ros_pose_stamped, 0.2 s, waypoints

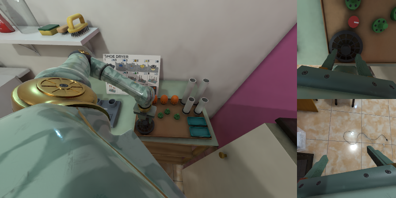R -203 -389 499, -41 -35 -84, -84 49 21, 110. L 293 305 856, -1 -1 -100, 56 -83 0, 51. Base. Head 50 49. Camera 110 60 1389, 43 50 -75, 76 -65 0
right_pose: {position: {x: -0.2028, y: -0.3892, z: 0.4992}, orientation: {x: 0.501, y: -0.818, z: 0.044, w: 0.278}}
right_gripper: {position: 0.1100}
left_pose: {position: {x: 0.2931, y: 0.3048, z: 0.8562}, orientation: {x: 0.956, y: 0.292, z: -0.008, w: 0.001}}
left_gripper: {position: 0.0513}
base: {forward: 0.0000, left: 0.0000, turn_left: 0.000}
head: {pan: 0.867, tilt: 0.851}

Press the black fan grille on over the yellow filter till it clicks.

right_pose: {position: {x: -0.2029, y: -0.3892, z: 0.4991}, orientation: {x: 0.501, y: -0.818, z: 0.044, w: 0.278}}
left_pose: {position: {x: 0.2921, y: 0.3054, z: 0.8562}, orientation: {x: 0.956, y: 0.292, z: -0.008, w: 0.001}}
base: {forward: 0.0001, left: 0.0000, turn_left: 0.000}
